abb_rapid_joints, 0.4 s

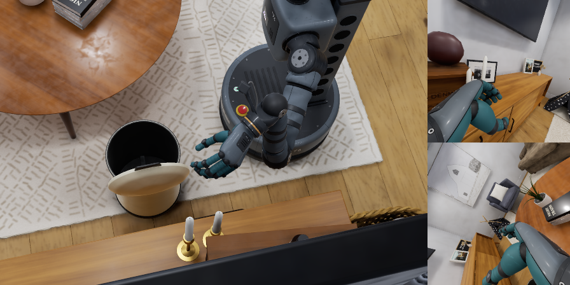R joints 52 35 -13 144 32 -95 139, 448 -117 864, 66 75 4, 74 -63 -24, 96, tips 15 -12 123, 21 106 124, 4 106 125, -13 107 122, -28 104 102. L joints 50 52 22 120 30 -108 65, 430 432 862, 80 -13 -59, -35 -89 -29, 42, tips 15 -18 125, 21 -75 125, 4 -75 125, -12 -76 122, -28 -78 109. Torso joints 327. Camera 587 965 2254, -13 -37 -92, -97 22 5
T_ROB_R: MoveAbsJ [52.5,35.2,-12.7,144.2,32.3,-94.5,138.6], vmax, fine, tool0;
T_ROB_R: g_MoveTo 96.0;
T_ROB_R: Set_thumb [14.9,-12.0,123.1];
T_ROB_R: Set_index [21.1,105.6,124.2];
T_ROB_R: Set_middle [3.9,106.3,125.3];
T_ROB_R: Set_ring [-12.6,106.7,121.6];
T_ROB_R: Set_little [-28.2,104.3,102.2];
T_ROB_L: MoveAbsJ [50.1,51.6,22.3,120.2,30.3,-107.9,64.9], vmax, fine, tool0;
T_ROB_L: g_MoveTo 41.9;
T_ROB_L: Set_thumb [14.7,-18.2,124.8];
T_ROB_L: Set_index [21.0,-75.0,125.4];
T_ROB_L: Set_middle [4.2,-75.3,125.3];
T_ROB_L: Set_ring [-12.4,-75.8,121.7];
T_ROB_L: Set_little [-27.7,-78.2,109.3];
Set_torso [326.8];

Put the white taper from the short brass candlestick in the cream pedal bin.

T_ROB_R: MoveAbsJ [52.6,35.1,-12.7,144.1,32.3,-94.6,138.6], vmax, fine, tool0;
T_ROB_L: MoveAbsJ [61.4,69.2,19.0,103.6,44.9,-105.5,61.7], vmax, fine, tool0;
T_ROB_L: g_MoveTo 42.1;
T_ROB_L: Set_thumb [14.6,-18.4,124.7];
T_ROB_L: Set_index [21.0,-75.2,125.5];
T_ROB_L: Set_ring [-12.4,-75.7,121.7];
T_ROB_L: Set_little [-27.6,-78.1,109.3];
